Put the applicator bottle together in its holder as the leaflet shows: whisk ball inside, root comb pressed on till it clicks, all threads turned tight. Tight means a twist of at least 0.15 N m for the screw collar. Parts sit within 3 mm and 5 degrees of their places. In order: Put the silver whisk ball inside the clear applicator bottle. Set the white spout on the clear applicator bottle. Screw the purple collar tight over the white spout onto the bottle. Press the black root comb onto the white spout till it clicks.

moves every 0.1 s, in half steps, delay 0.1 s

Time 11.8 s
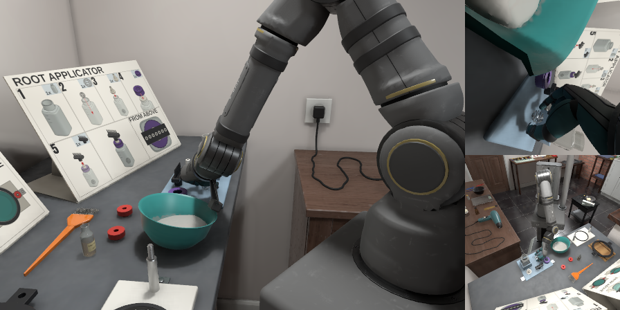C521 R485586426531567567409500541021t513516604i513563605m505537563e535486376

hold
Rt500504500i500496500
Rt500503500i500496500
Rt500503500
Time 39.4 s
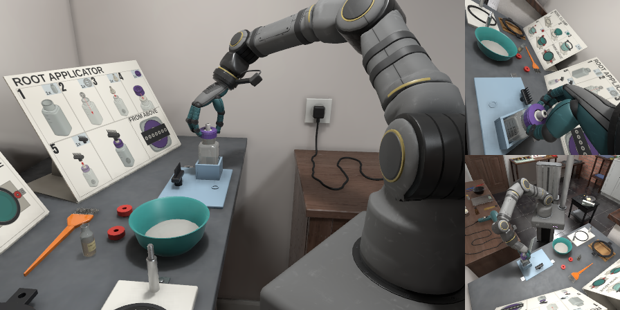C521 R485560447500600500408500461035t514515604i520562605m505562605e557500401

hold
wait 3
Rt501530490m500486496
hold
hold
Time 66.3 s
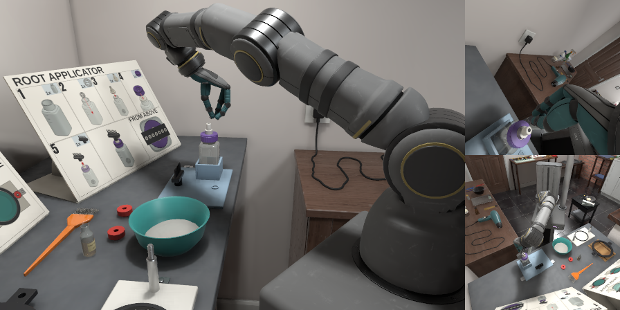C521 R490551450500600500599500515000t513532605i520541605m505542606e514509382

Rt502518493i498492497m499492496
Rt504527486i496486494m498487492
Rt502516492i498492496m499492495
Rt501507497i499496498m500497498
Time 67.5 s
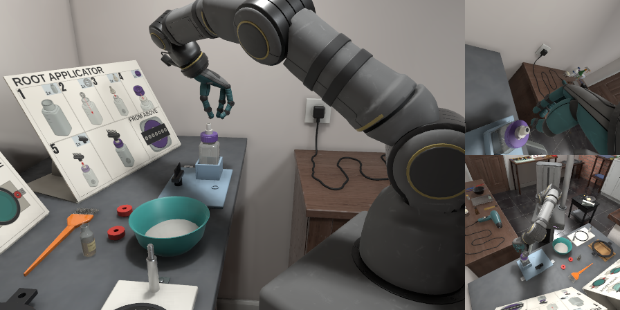C521 R491551450500600500582500557018t513523604i521553606m505556605e518494368

R500500500502382500500t500499501i499502499m500501500
R500502500500382500500
R500500500500382502500
R500500500500384500500
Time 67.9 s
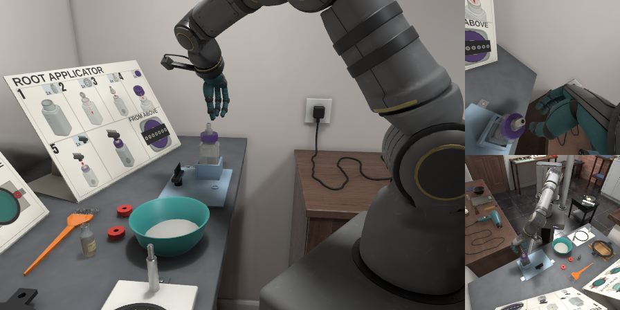C521 R490551450500600499524501597023t512521605i520557605m505558605e533482362

R500500502500388502500
R502500502500392500500
R496498500502408502500
R485496492502434502500
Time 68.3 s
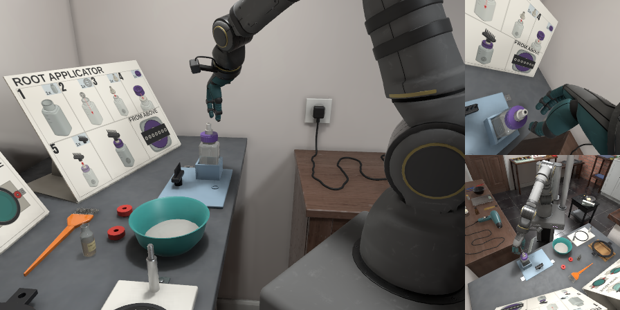C521 R491551449501600499457501590023t512521605i520557605m505558605e545478366

R468496481500456502500
R455500469500464500500
R446500460500462500500
R440502455500460500500
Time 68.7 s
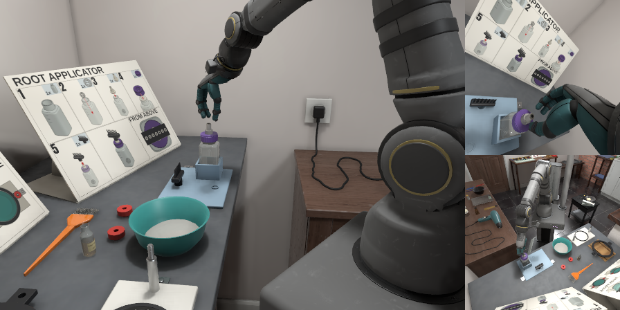C521 R485551445500600501432500574023t512521605i520557605m505558605e546478367

R440506457498458500500
R442512460498456502500
R449520464498456502500
R459528470500456502500
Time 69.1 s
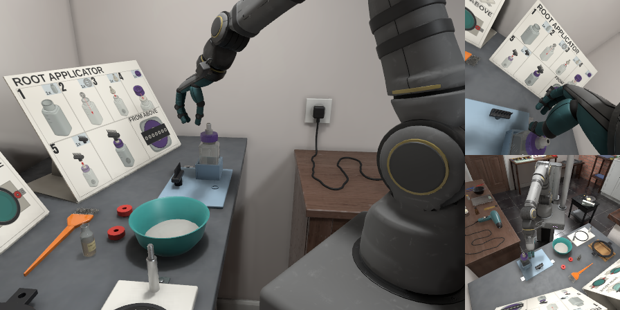C521 R474552438500600500416500554023t512521605i520557605m505558605e545479370

R470538477500456500500
R477546486500456500500
R487552491500458500500
R492554495500464500500
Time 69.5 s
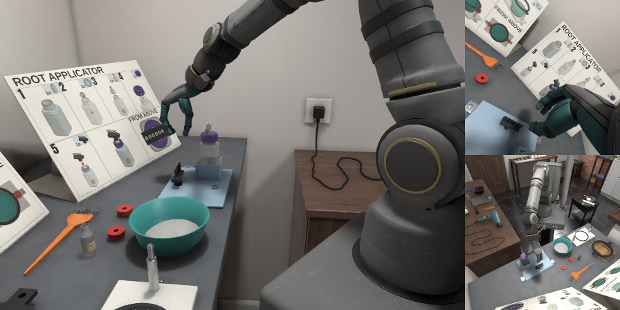C521 R469559434500600500404500529023t512521605i520557605m505558605e543482376

R498548500500470502500
R500538500500478500500
R502524500500486500500
R500512500
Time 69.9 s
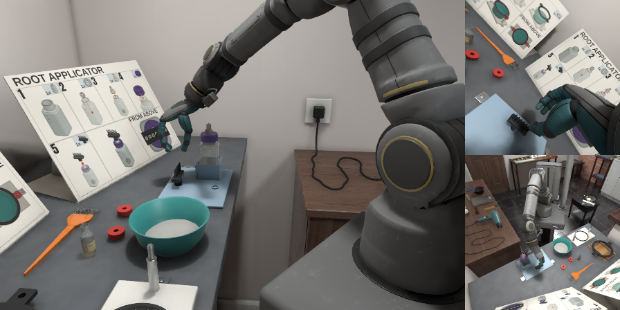C521 R468567433500600500401500512023t512521605i520557605m505558605e542486382

hold
R500502502
hold
hold
hold
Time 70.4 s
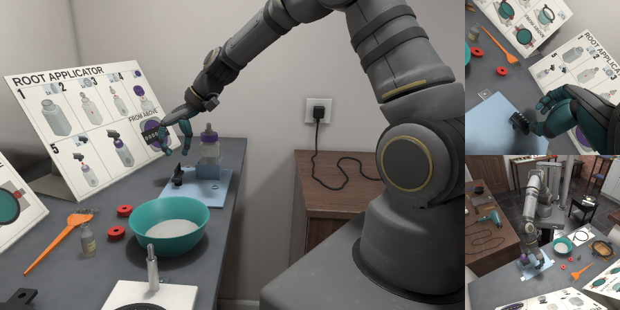C521 R468568433500600500401500510023t512521605i520557605m505558605e542486382

R500516500t500502500i500499500m500498500
R500534500t501505499m500498499
R500548500t501513497i499495499m500495498
R502550500498500500500t500502500i499500500m500499500
R502542500t500507498i500497499m500496499
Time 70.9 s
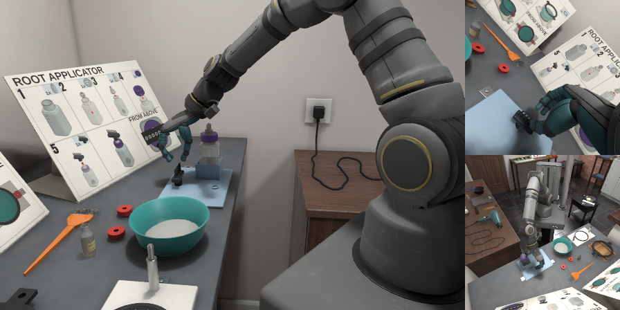C521 R468574433500600500401500510012t513529603i520554605m505554604e541488385

R500530500t500494501i501501501m500501501
R500516500
R500506500
hold
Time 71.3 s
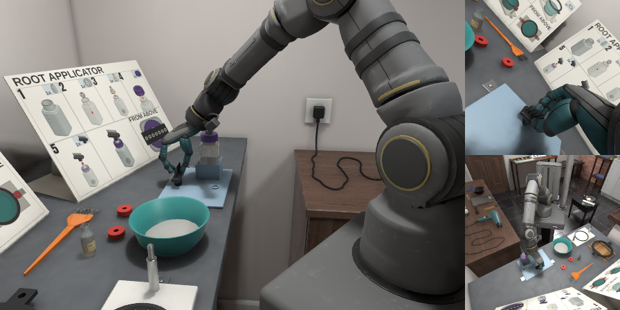C521 R468579433500600500401500510017t513525604i520555605m505555605e541490387

hold
Rt500502500i500496500m500498500
Rt500504500i500494500m500496500
Ri500494500m500495500
Rt500504500i500494499m500495500
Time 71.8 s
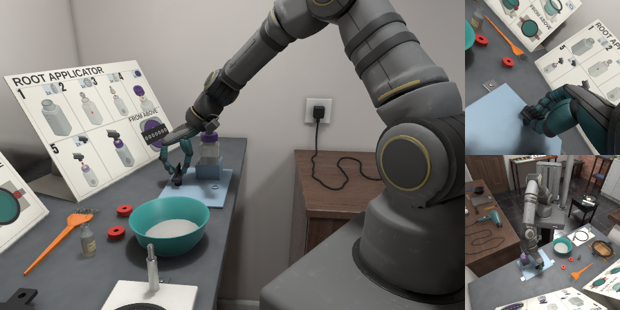C521 R468579433500600500401500510013t513526604i520551606m505552605e541490387

Rt500503500i500494499m500495500
Rt499503500i500494500m500495500
Rt499503500m500495500
Rt500504500i499497500m500495500
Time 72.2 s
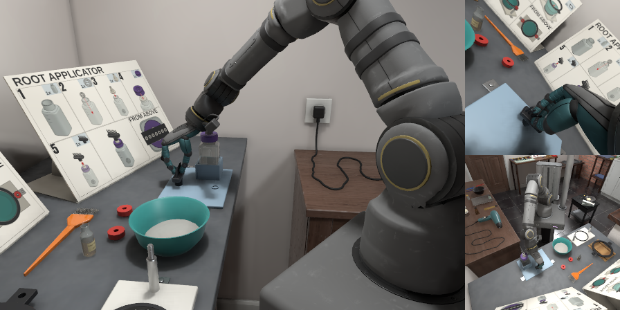C521 R468579433500600500401500510003t513530604i521544606m505546605e541490387

Rt500501500m500498500
Rt501504499i499497499m500499499
Rt501508497i499495498m500497497
Rt501510496i498494498m500496497
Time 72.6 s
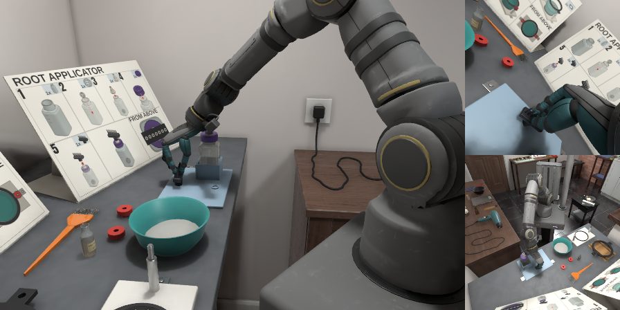C521 R468579433500600500401500510001t513531604i520543606m505545605e541490387

R500496502
R500478502t501510497i498494498m500495498
R502452502
R502424500m499495498
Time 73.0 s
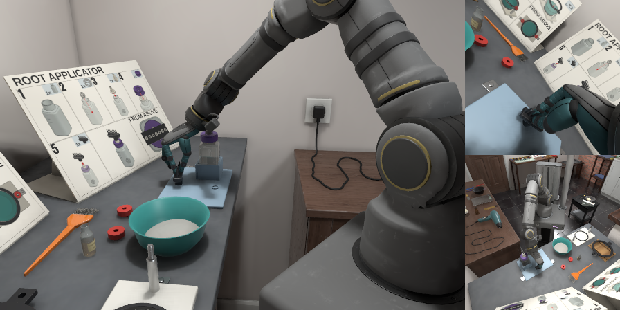C521 R468578433500600500401500510000t513531604i520542606m506544605e541489386

R502404500
R500390500500502500500
R504384504
R513384509500502500500
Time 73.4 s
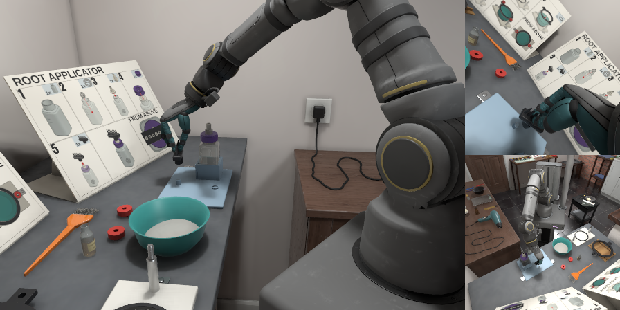C521 R468561433500600500401500511000t512531604i520542605m505544605e543484379

R528392523500502500500
R552418542
R569450556500502500500
R574480560
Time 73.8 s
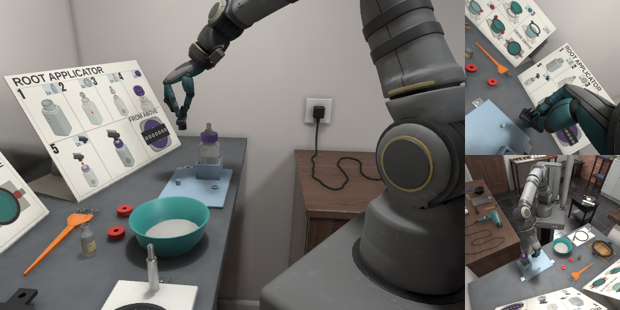C521 R474543438500600500401500512000t512531604i520542605m505544605e547481377

R567498553
R546510539
R528516523500502500500
R513514511
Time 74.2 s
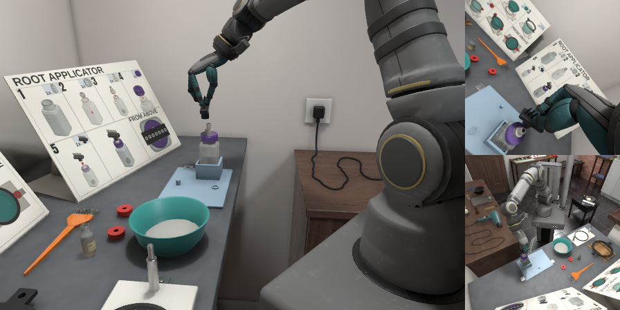C521 R485542447500600500401500512000t512531604i520542605m505544605e549482379

R506510505
R502504502
hold
hold
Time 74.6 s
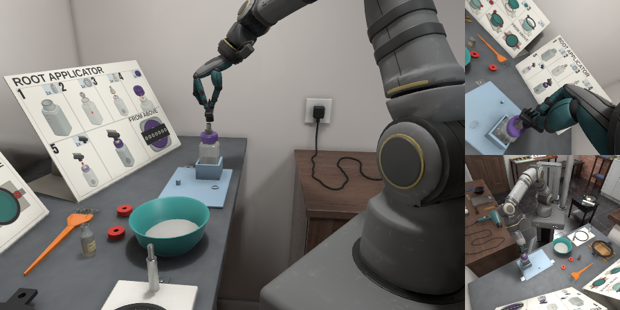C521 R486544447500600500401500513000t512531604i520542605m505544605e549482380

hold
R498498502496506502500
R496500502492520503500
R496502504492524503500
R498506502494518501500i499496498
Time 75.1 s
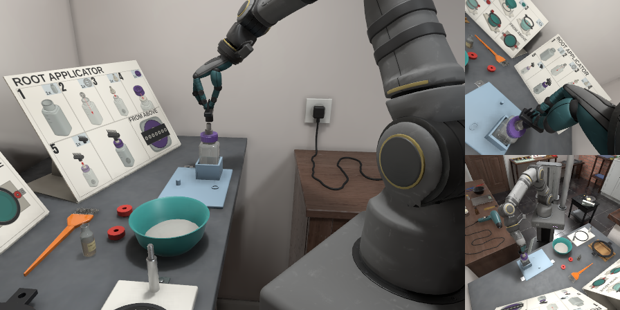C521 R485544447499600497402499520000t512531604i520542605m505544605e549482379

R500510502
R500512500
R500512500
R500512500
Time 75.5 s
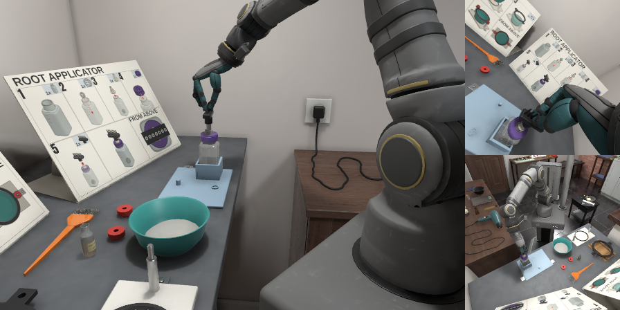C521 R485546448498600495403499525000t512531604i520541605m505544605e549482379

R500512500
R500514500
R500516500t501511496i500498499m500496498
R500518500
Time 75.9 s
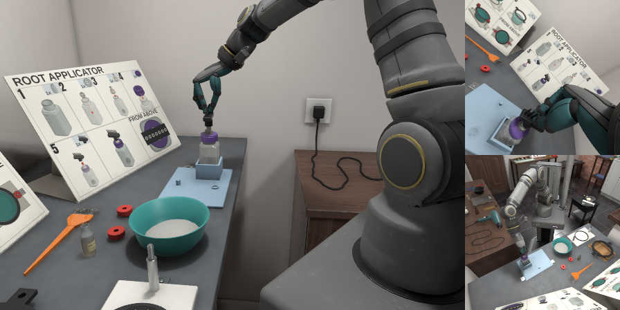C521 R485548447498600496403499525000t512531604i520541605m505544605e549483380

R500516502
R500518502
R500520502
R500522500
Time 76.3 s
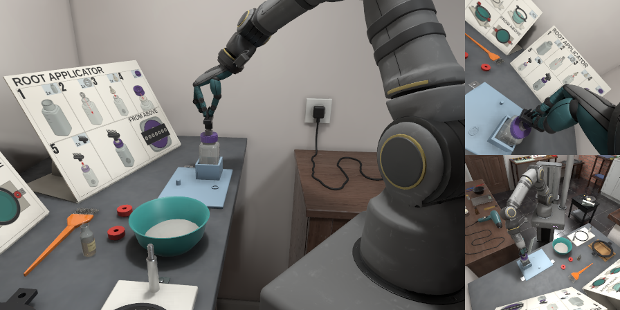C521 R485549447498600496403499525000t512531604i520540605m505544605e549483380

R500524500
R500526502
R500524502
R500528502t502510497i498496498
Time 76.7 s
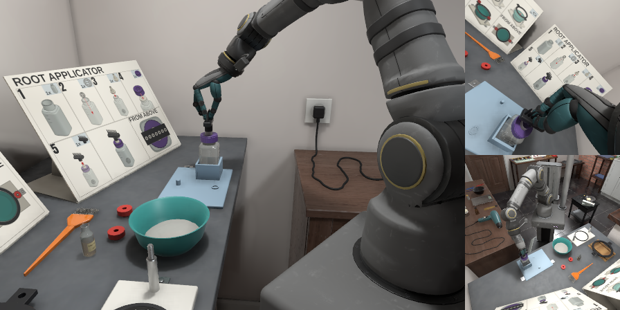C521 R485551447498600496403499525000t512531604i520540605m505544605e549483381

R500530500
R500534502
R500538502
R500542502
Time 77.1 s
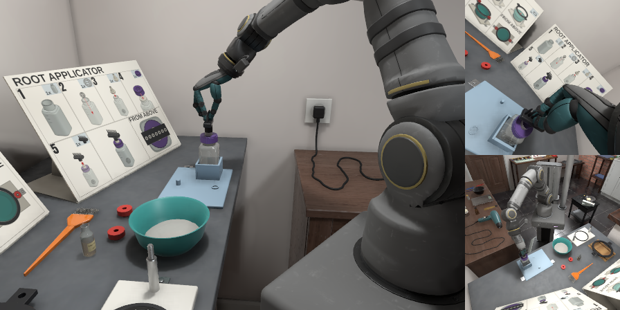C521 R485551447498600496403499525000t511531604i519541605m505544604e549483381

R498502504500500500500
R500500502498500500500
hold
hold
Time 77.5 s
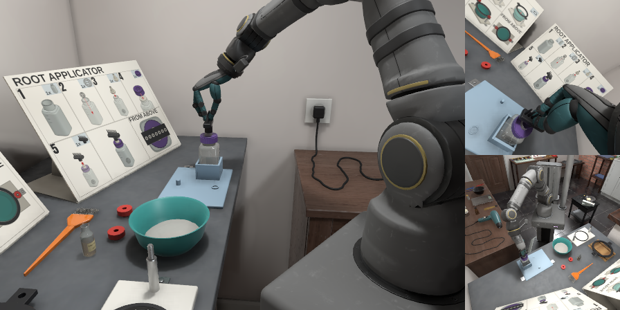C521 R485551448498600496403499525000t511530604i519540605m505543604e549483381

hold
hold
R500500502
hold
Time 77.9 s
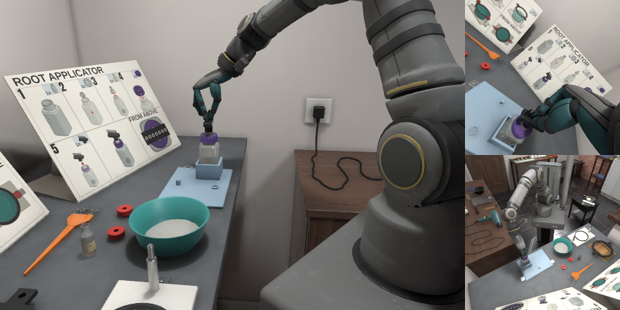C521 R485551448498600496403499525000t511530604i519540605m505543604e549483380

hold
hold
hold
R500506498504500496500t501506498i500498499m500498499
R500508498509498495500t500501500i500500501m500499500
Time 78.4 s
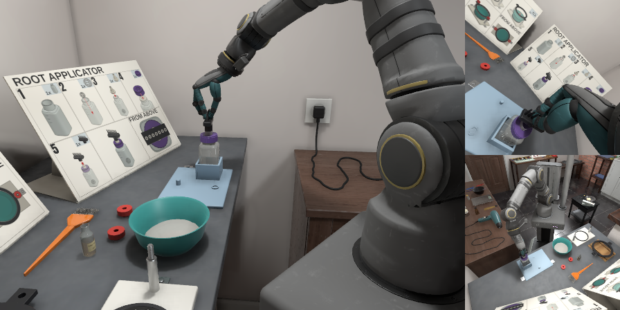C521 R485550448498600496403499525000t511530604i519540605m505543604e549483380

R500506498t500499500i500501500m500501500
R502500500t500498500i500502501m500502500
R504480500t500497500i500502501m500502500
R510454499t500497500i500502501m500503500
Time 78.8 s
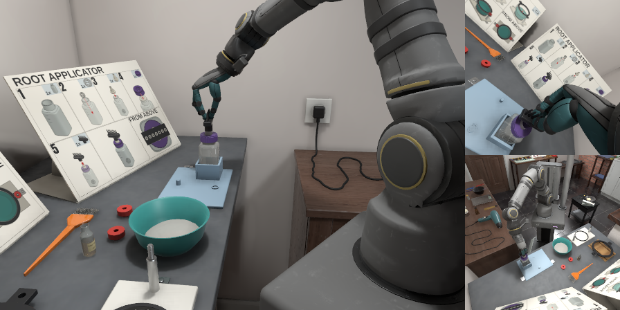C521 R485550447500600500403500524002t511529604i520542605m505545605e549482379

R529428495t501492500i500511500m500508500
R552420487500502500500t501488500i500516500m500514500
R572434481t501484500i500518500m500517500
R579454480t501484500i500520499m500517500
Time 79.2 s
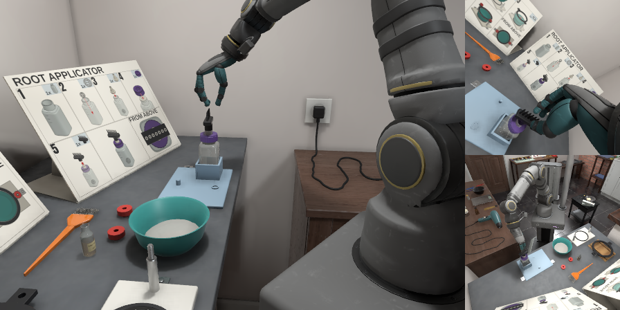C521 R491539446500600500403500525023t512519604i520554606m505556605e553478373

R568472483t501490500
R549482489t501496500m500506500
R529490495
R514496497
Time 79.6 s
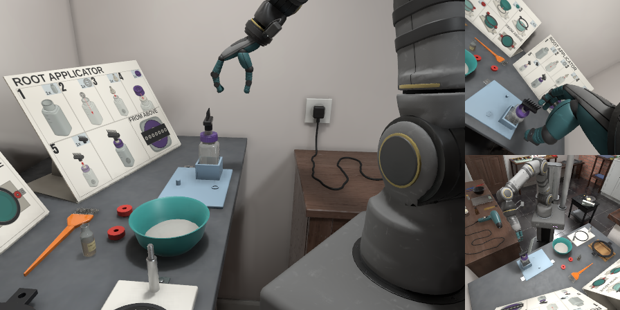C521 R502533443500600500403500525050t513508604i520570605m505570605e556476367

hold
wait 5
R498500502
hold
hold
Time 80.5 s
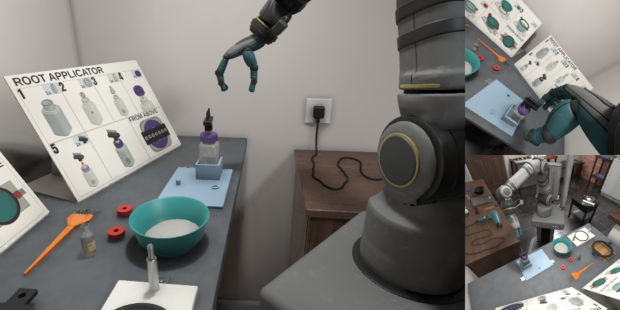C521 R503533443500600500403500525050t513508604i520571605m505570605e556476367

hold
hold
hold
hold
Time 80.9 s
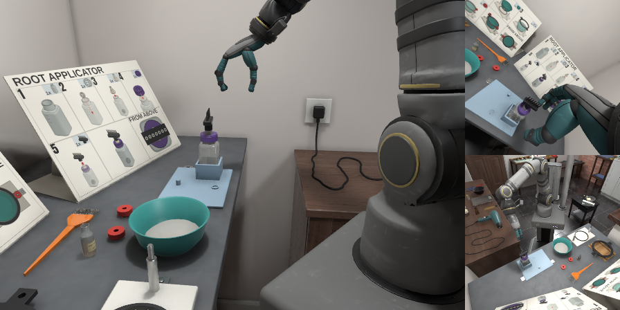C521 R503533443500600500403500525050t513508604i520571605m505570605e556476367

hold
hold
hold
hold
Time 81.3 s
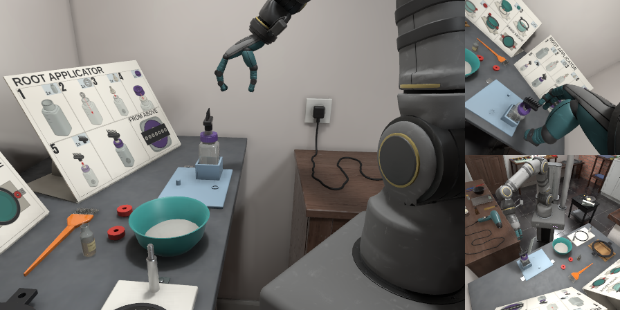C521 R503533443500600500403500525050t513508604i520571605m505570605e556476367

done
